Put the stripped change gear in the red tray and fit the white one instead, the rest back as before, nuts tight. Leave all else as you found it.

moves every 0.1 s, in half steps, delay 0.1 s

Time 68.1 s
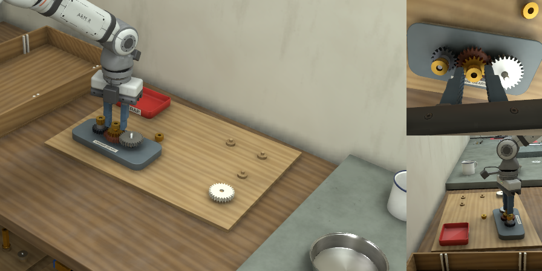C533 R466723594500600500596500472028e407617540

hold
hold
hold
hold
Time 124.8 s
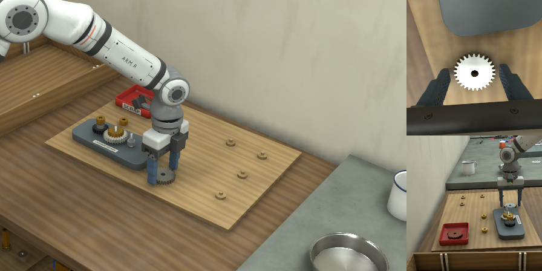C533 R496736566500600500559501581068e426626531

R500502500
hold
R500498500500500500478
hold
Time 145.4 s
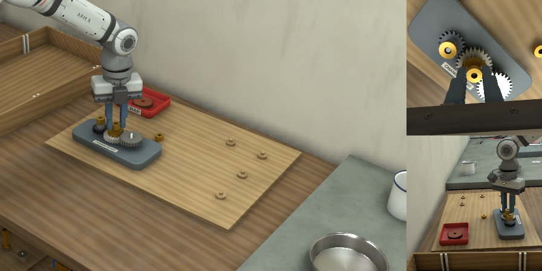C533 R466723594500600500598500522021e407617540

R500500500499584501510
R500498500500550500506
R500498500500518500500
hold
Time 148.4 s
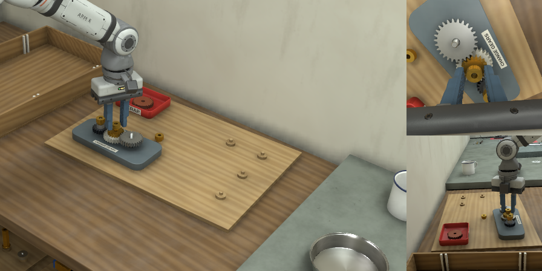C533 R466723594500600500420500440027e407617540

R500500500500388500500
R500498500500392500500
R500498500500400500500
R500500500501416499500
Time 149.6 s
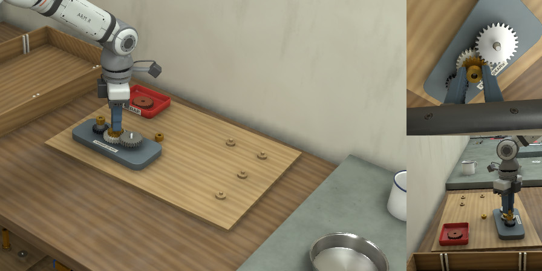C533 R466723594500600500520500402021e407617540

R500500500500536500500
R500500500500568500500
R500500500500592500500
R500500500499604501500
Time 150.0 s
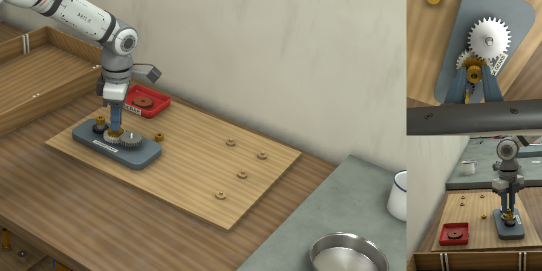C533 R466723594500600500486500401021e407617540

R500500500499610501500
R500500500500612500500
R500500500500612500500
R500500500500610500500
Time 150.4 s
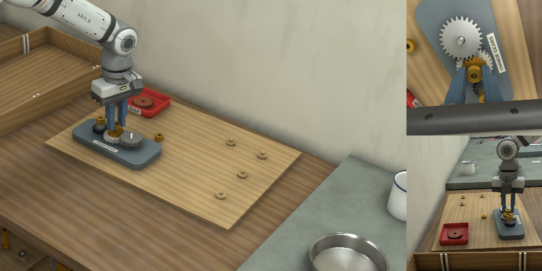C533 R466723594500600500418500443021e407617540

R500500500500610500500
R500500500499610501500
R501500501499612501500
R501500501500612500500
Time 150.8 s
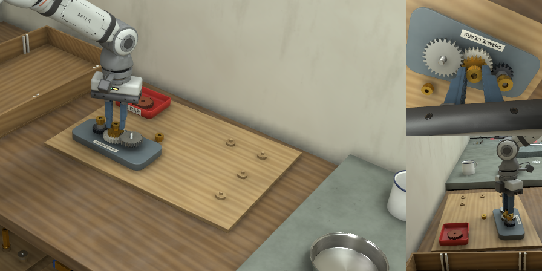C533 R466723594500600499402500522021e407617540

R501500501500610500500
R501500501500610500500
R501500501500612500500
R501500501500612500500
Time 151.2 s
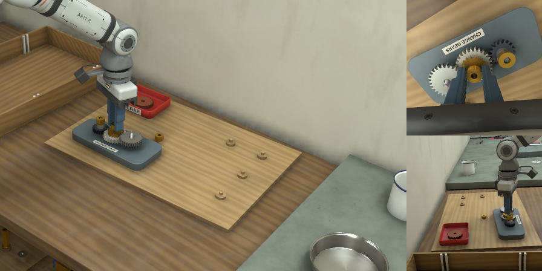C533 R466723594500600499451501587021e407617540

R501500501500610500500
R503500500500610500500
R503500500500610500500
R501500499500612500500
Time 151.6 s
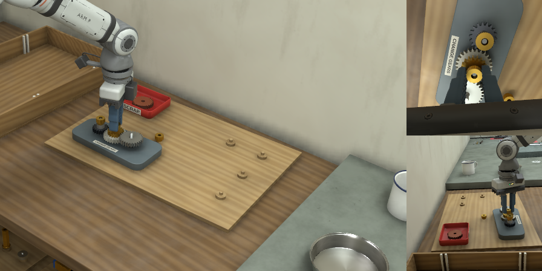C533 R466723594500600500540500591021e407617540

R501500499500612500500
R501500499500610500500
R501500499500610500500
R501500499500610500500
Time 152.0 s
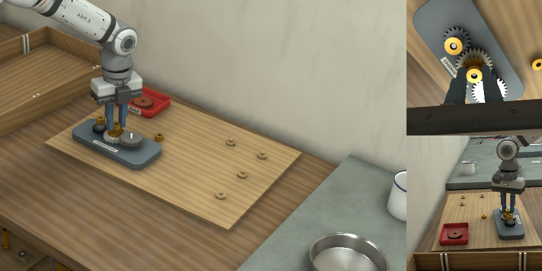C533 R466723595500600500595500532021e407617540

R501500499499600501500
R501500499499584501510
R501498499500550500507
R500498500500518500500
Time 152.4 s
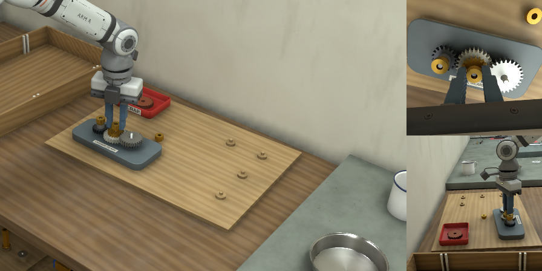C533 R466723595500600500597500475021e407617540

hold
hold
hold
R500500497500464500500
R500500500500428500500
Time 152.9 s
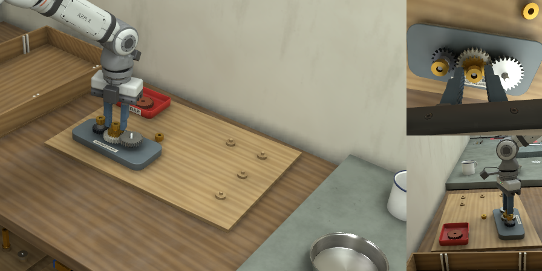C533 R466723595500600500596500472028e407617540

R500500500500406500500
R500500500500394500500
R499500499500390500500
R500500500501390499500
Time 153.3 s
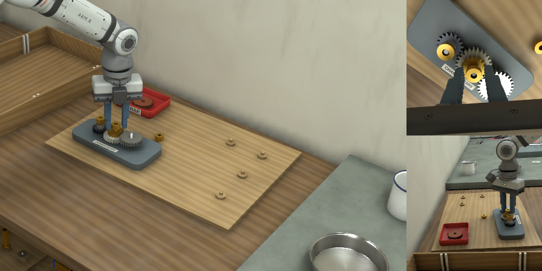C533 R466723594500600500593500536028e407617540

R500498500501390499500
R500498500500390500500
R500500500500388500500
R500502500500388500500
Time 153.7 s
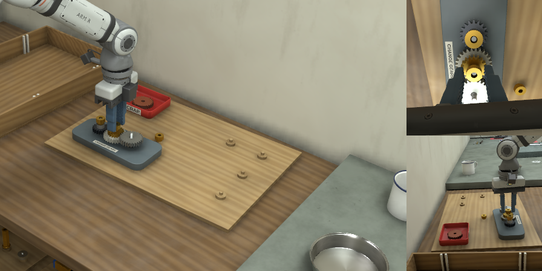C533 R466723594500600500537500593028e407617540

R500500500500390500500
R500498500500390500500
R500498500500390500500
R500500500500390500500
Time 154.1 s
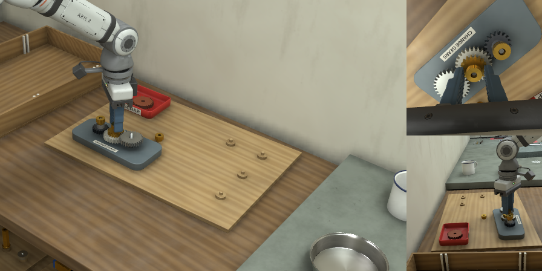C533 R466723595500600500456500590028e407617540

R500500500500388500500
R500500500500388500500
R499500499500390500500
R499500499501390499500
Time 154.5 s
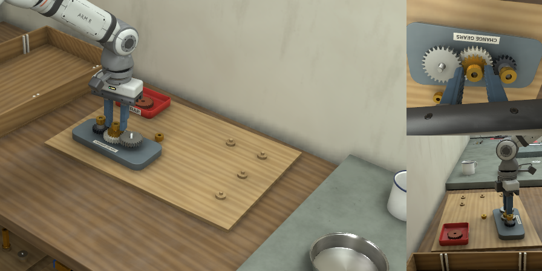C533 R466723595500600500404500528028e407617540

R500498500501390499500
R500498500500390500500
R500500500500388500500
R500500500500388500500
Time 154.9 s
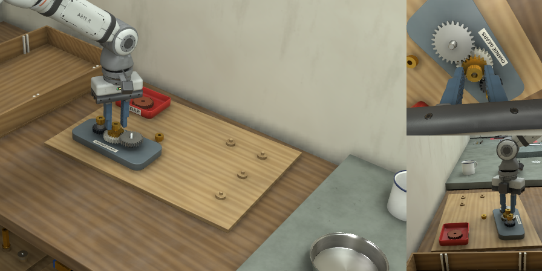C533 R466723594500600500414500448028e407617540

R500500500500390500500
R500500500501392499500
R500500500501400499500
R499498499500416500500
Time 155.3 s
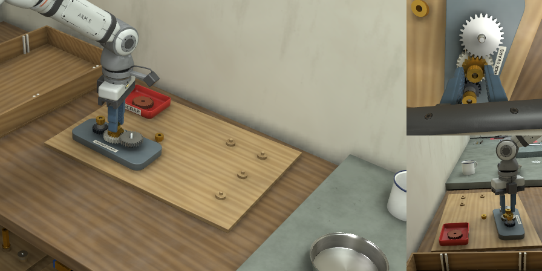C533 R466724595500600500489500401028e407617540

R500498500500450500500
hold
R500500500500498500500
R500500500500500500483
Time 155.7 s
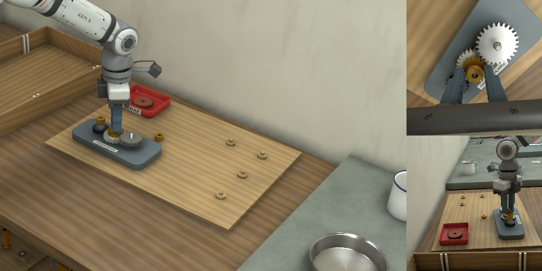C533 R466723595500600500520500402028e407617540

hold
hold
hold
hold
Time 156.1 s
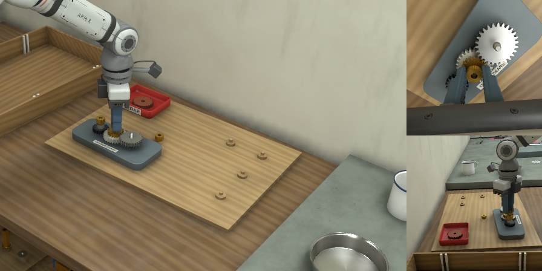C533 R466723594500600500520500402021e407617540

hold
R500500500500506500500
R500500500500536500500
R500500500500568500500
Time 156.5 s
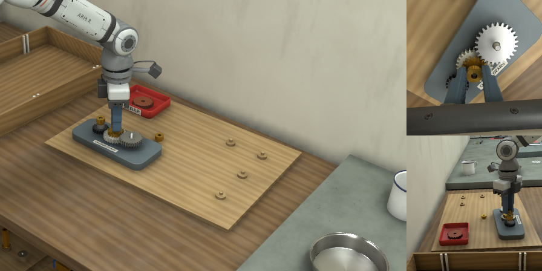C533 R466723594500600500515500401021e407617540

R500500500500592500500
R500500500500604500500
R500500500500610500500
R500500500500612500500
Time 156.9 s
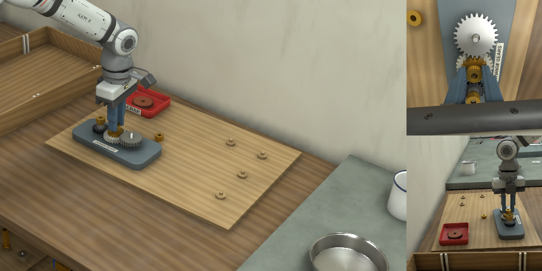C533 R466723594500600500448500415021e407617540

R499500501500610500500
R499500501500610500500
R500500500500610500500
R501500501500612503500
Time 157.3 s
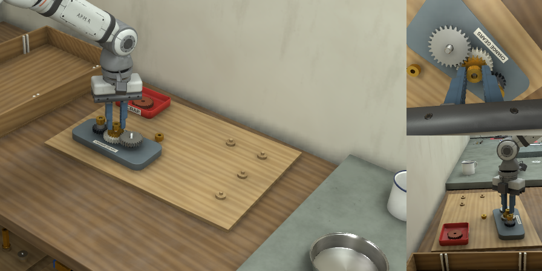C533 R466724594501600500400501491021e407617540

R501500501500612503500
R501500501500610500500
R501500501500610500500
R501500501500612500500
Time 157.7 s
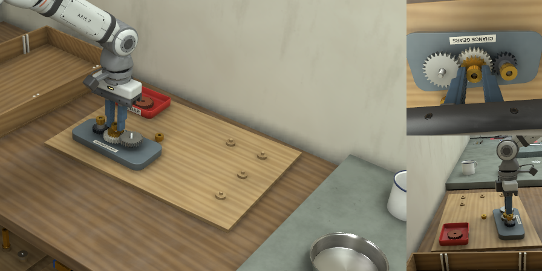C533 R466724594500600500420500560021e407617540

R501500501500612500500
R501500501500610500500
R501500501500610500500
R501500501500610500500
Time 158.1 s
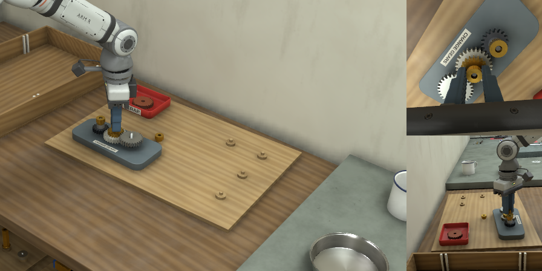C533 R466724594500600500490500600021e407617540

R501500501499610501500
R503500500499612501500
R501500499500612500500
R501500499500610500500
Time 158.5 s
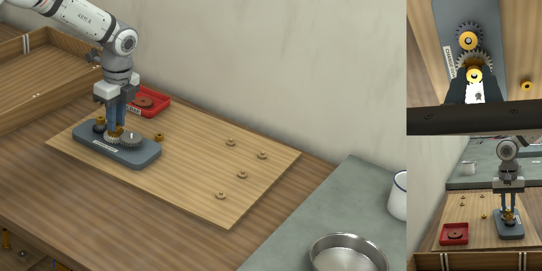C533 R466724594500600500567500574021e407617540

R501500499500610500500
R501500499500610500500
R501500499499600501500
R500500500499584501510
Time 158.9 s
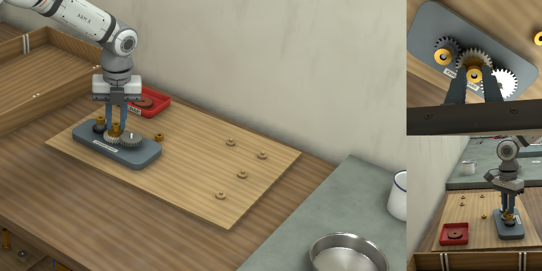C533 R466724595500600500600500494021e407617540

R500500500500550500507
R500500500500518500500
hold
hold
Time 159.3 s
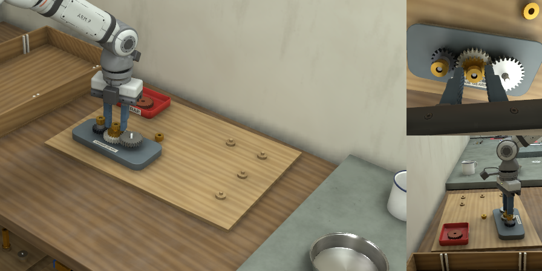C533 R466724595500600500596500471028e407617540

hold
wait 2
R500498500500464500500
R500498500500426500500
R500500500500404500500
